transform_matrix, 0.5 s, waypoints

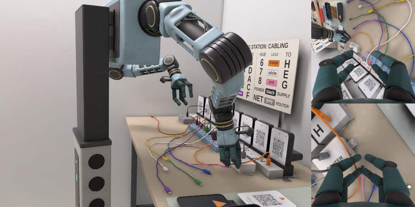R 327 -293 45, 26 -10 -96, -76 -63 -14, 6, tips 19 -11 131, 19 11 131, -19 4 128, -19 -8 130. L 330 63 215, -1 -71 -71, 0 71 -71, 44, tips 18 30 131, 19 -30 131, -19 -30 131, -19 30 131. Base. Camera -282 -970 407, 40 90 -18, 91 -40 3
right matrix: 0.590 -0.764 0.259 0.327 -0.770 -0.629 -0.102 -0.293 0.241 -0.140 -0.960 0.045; gripper: 0.006; thumb: 0.019 -0.011 0.131; index: 0.019 0.011 0.131; middle: -0.019 0.004 0.128; ring: -0.019 -0.008 0.130
left matrix: -1.000 -0.001 -0.006 0.330 0.004 0.709 -0.705 0.063 0.005 -0.705 -0.709 0.215; gripper: 0.044; thumb: 0.018 0.030 0.131; index: 0.019 -0.030 0.131; middle: -0.019 -0.030 0.131; ring: -0.019 0.030 0.131
base: 0.000 0.000 0.000

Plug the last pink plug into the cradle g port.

right matrix: 0.315 -0.947 0.069 0.333 -0.931 -0.294 0.215 -0.191 -0.183 -0.132 -0.974 0.106; gripper: 0.007; thumb: 0.019 -0.012 0.131; middle: -0.019 -0.009 0.120; ring: -0.019 0.004 0.124
left matrix: -1.000 -0.001 -0.006 0.330 0.003 0.709 -0.706 0.059 0.005 -0.706 -0.709 0.213
